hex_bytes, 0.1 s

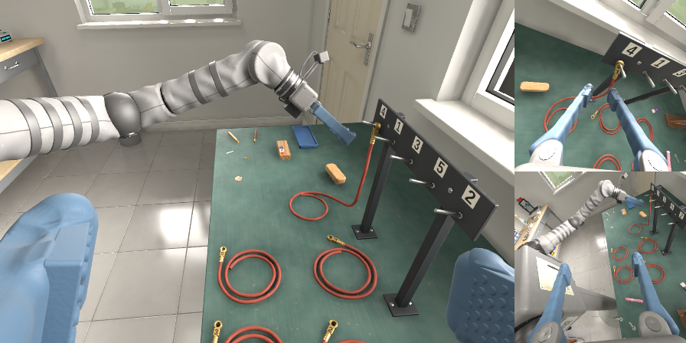R 15 80 50, -23 53 82, 95 28 9, 124. L 200 333 599, 76 63 -15, 4 -27 -96, 30. Camera 1373, -1 59 81, 100 1 0

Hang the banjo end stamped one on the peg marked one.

80080080080080080000080380F810800800800C16
